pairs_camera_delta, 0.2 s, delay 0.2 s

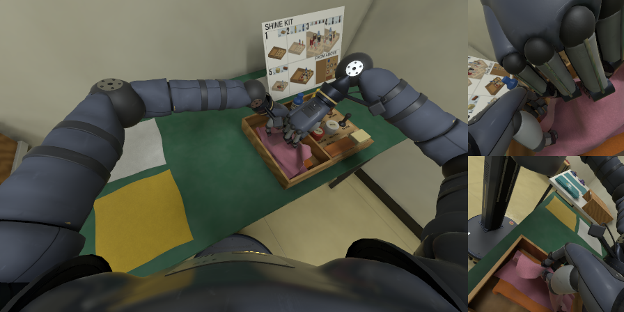R 200 -45 526, 3 53 85, -89 40 -21, 0, tips 15 52 119, 24 58 125, 3 58 125, -13 51 122, -27 54 109. L 158 -97 630, 4 53 85, -89 41 -21, 38, tips 15 -20 124, 21 -73 125, 4 -74 125, -12 -73 121, -27 -76 109. Base. Head -3 57. Camera 524, 0 -54 -84

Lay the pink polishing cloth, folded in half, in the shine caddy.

R: position x=+0 y=+0 z=+0 thumb thumb_x=+6 thumb_y=+27 thumb_z=-18 index index_x=-4 index_y=-23 index_z=-11 middle middle_x=+2 middle_y=-13 middle_z=-6 ring ring_x=+0 ring_y=+0 ring_z=+0 little little_x=+0 little_y=+1 little_z=+0 | L: position x=+0 y=+3 z=+5 rotation rx=+0.1 ry=+0.0 rz=+0.0 grip=-5 thumb thumb_x=+0 thumb_y=-4 thumb_z=+0 index index_x=+0 index_y=+4 index_z=+0 middle middle_x=+0 middle_y=+4 middle_z=+0 ring ring_x=+0 ring_y=+4 ring_z=+0 little little_x=+0 little_y=+4 little_z=+0 | base forward=+0 left=+0 turn_left=+0.0 | head pan=-0.1 tilt=-0.1
